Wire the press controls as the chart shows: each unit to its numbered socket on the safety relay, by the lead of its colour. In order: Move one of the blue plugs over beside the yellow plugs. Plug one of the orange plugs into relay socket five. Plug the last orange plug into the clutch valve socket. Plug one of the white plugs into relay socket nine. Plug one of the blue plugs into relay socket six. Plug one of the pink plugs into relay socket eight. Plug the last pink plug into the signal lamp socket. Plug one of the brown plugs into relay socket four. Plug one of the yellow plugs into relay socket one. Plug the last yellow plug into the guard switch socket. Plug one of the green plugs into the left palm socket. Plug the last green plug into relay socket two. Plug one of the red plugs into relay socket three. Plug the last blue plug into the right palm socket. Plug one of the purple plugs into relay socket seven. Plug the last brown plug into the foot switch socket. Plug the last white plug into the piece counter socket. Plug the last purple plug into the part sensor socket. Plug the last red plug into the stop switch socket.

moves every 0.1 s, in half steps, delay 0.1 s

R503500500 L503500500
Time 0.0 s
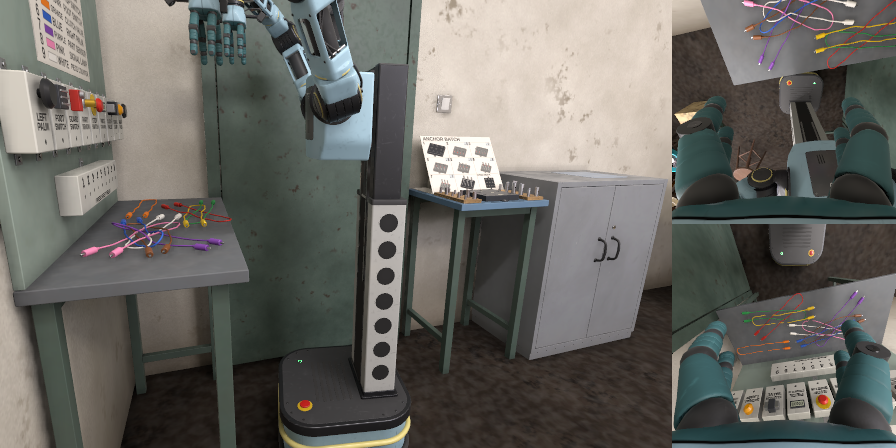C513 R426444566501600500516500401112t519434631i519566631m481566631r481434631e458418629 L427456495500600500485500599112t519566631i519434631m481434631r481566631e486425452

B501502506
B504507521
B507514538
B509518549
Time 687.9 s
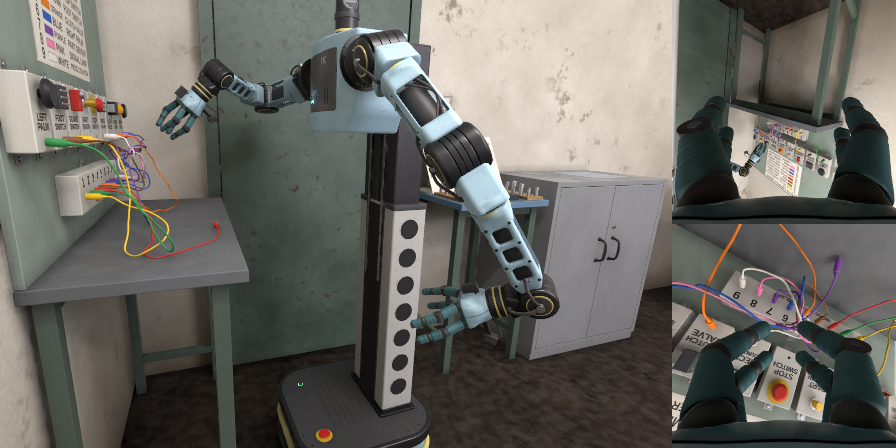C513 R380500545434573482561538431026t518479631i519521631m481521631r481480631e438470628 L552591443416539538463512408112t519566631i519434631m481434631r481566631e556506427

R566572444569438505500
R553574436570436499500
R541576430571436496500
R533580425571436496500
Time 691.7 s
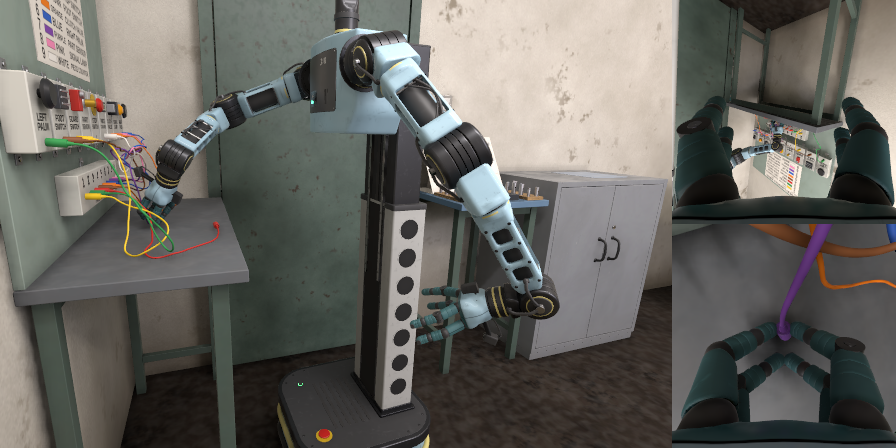C513 R374560522451581532520475595009t518487629i519512629m481506626r481495626e417484572 L552591443416539538463513408112t519566631i519434631m481434631r481566631e556506427

Rt500522488m500476484
Rt500522489
hold
Ri500468480
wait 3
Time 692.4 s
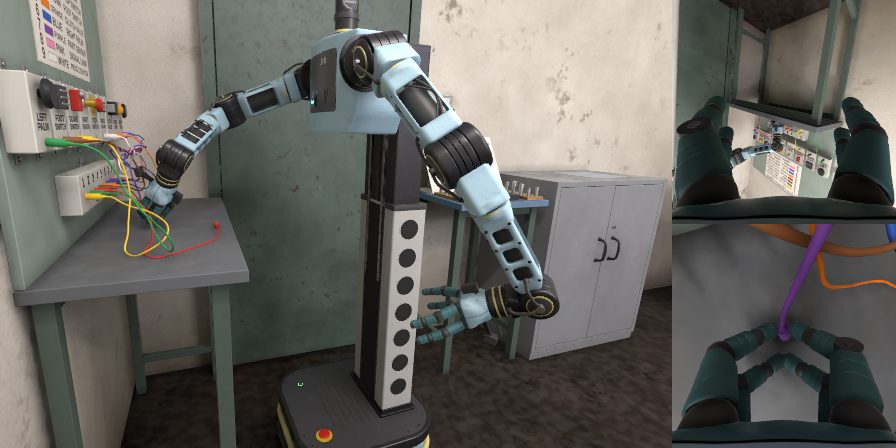C513 R374560522451581532520475595008t518488629i519512629m481505626r481495626e417484572 L552591443416539538463513408112t519566631i519434631m481434631r481566631e556506427

hold
R518488495
R536476489498502501500
R547464484486512505500
R547458484473526510500
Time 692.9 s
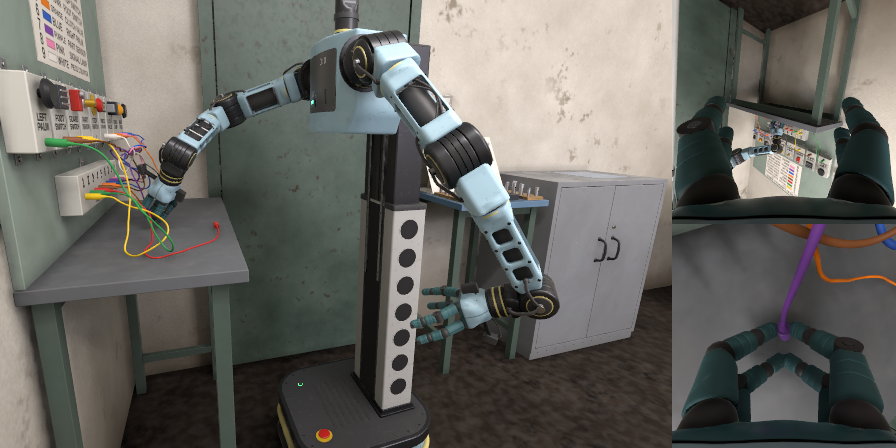C513 R377558520451581532521476595008t518488629i519512629m481505626r481495626e417484572 L552591443416539538463513408112t519566631i519434631m481434631r481566631e556506427

R545452483457542516500
R543448484445556519500
R543446484437564522500
R539444482433566523500
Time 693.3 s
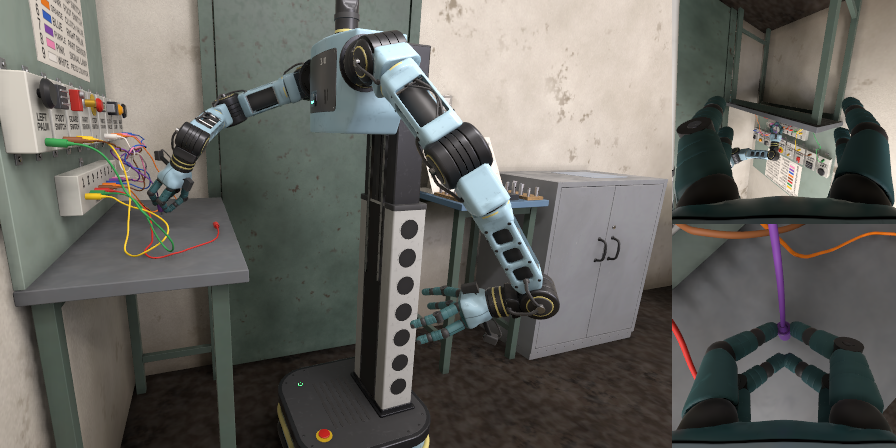C513 R385549517450584522546504588008t518488629i519512629m481505626r481495626e417483578 L552591443416539538463513408112t519566631i519434631m481434631r481566631e556506427

R535438483429566521500
R531432481427564517500
R525424477423560513500
R520416476421556509500
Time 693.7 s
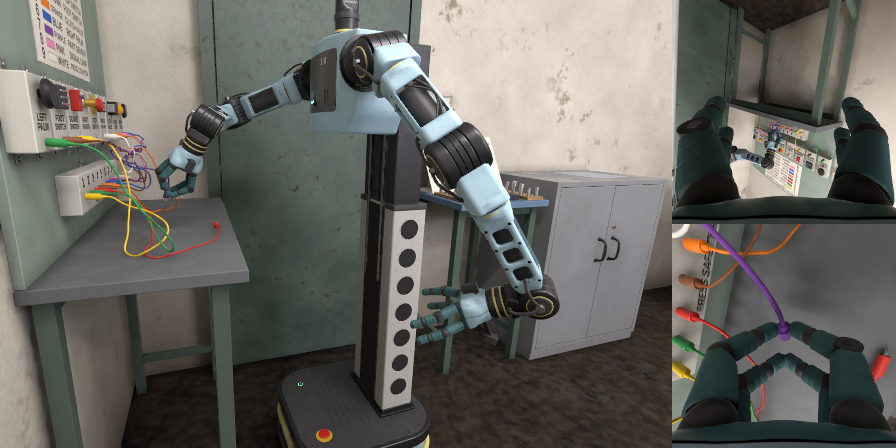C513 R391538513445583506572544553008t518488629i519512629m481505626r481495626e418485585 L552591443416539538463513408112t519566631i519434631m481434631r481566631e556506427

R514412475418554509500
R510410476417554507500
R503414476419554506500
R497418478419556503500
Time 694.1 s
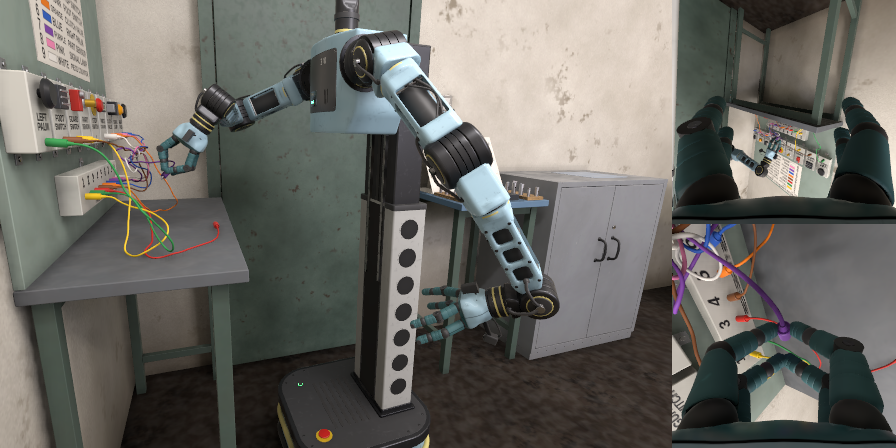C513 R393522507440578485579561500008t518488629i519512629m481505626r481495626e420486591 L552591443416539538463513408112t519566631i519434631m481434631r481566631e556506427

R490426483423560498500
R484434487427564493500
R478438489428566488500
R471442491429566486500
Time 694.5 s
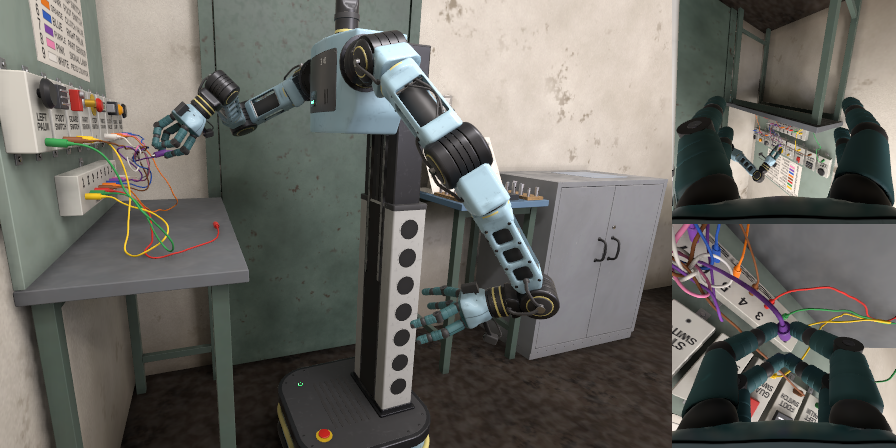C513 R391509504433570475569547445008t518488629i519512629m481505626r481495626e422490592 L552591443416539538463513408112t519566631i519434631m481434631r481566631e556506427

R464450494435562487500
R455460495441554490500
R442474494454540491500
R432486497468528493500
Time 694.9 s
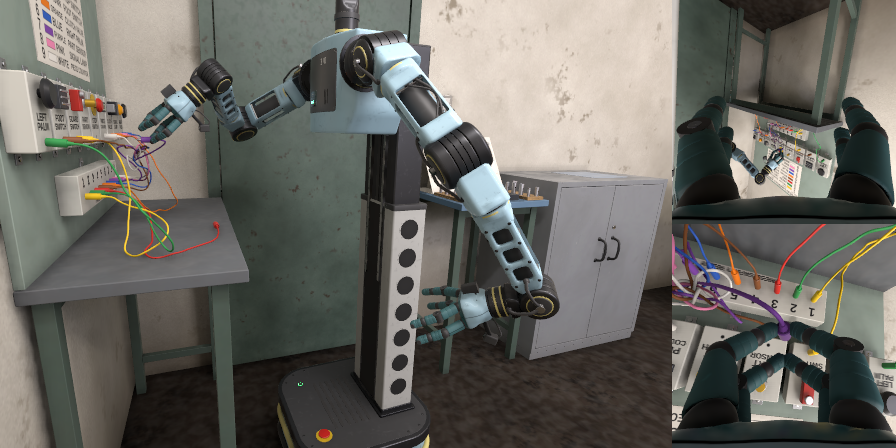C513 R382500502429565474543510410008t518488629i519512629m481505626r481495626e423494587 L552591443416539538463513408112t519566631i519434631m481434631r481566631e556506427

R429500496481518494500
R431508495489510498500
R435516492493504500500
R444520490
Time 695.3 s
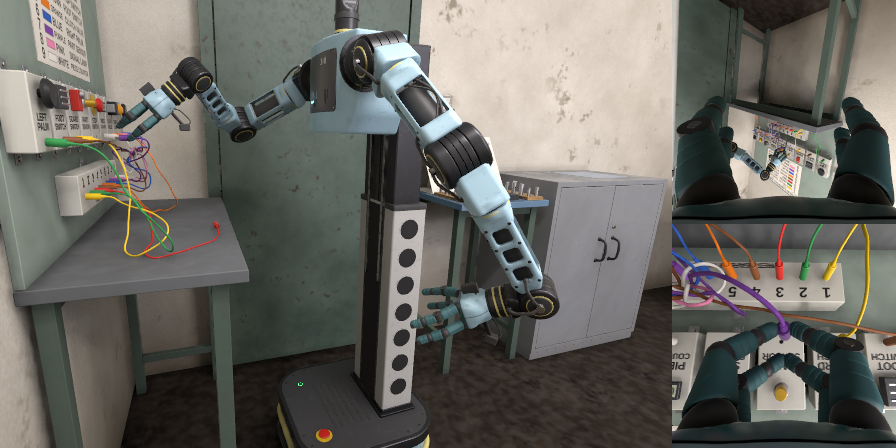C513 R371501501428565474535501406008t518488629i519512629m481505626r481495626e423494585 L552591443416539538463513408112t519566631i519434631m481434631r481566631e556506427

R464516494498500501500
hold
hold
Ri499467478
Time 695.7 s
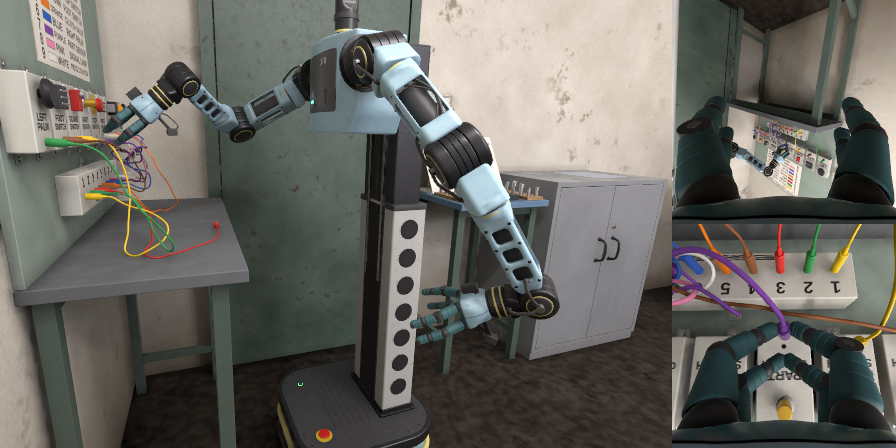C513 R365504499428564474534500406008t518488629i519512629m481505626r481495626e422494583 L552591443416539538463513408112t519566631i519434631m481434631r481566631e556506427

hold
R500498503
R492490499499506506500
R483482497497510510500
R479484495
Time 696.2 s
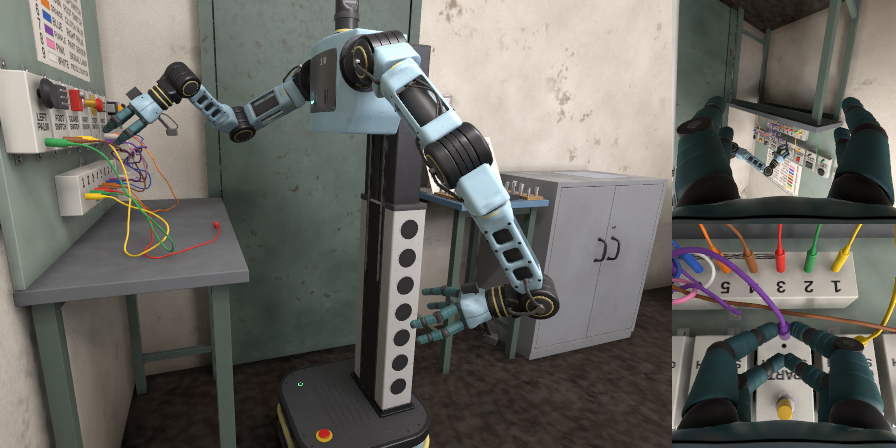C513 R364503499427564474534500406008t518488629i519512629m481505626r481495626e422494583 L552591443416539538463513408112t519566631i519434631m481434631r481566631e556506427

R480492497
R489496498500502503500
R496498501
hold
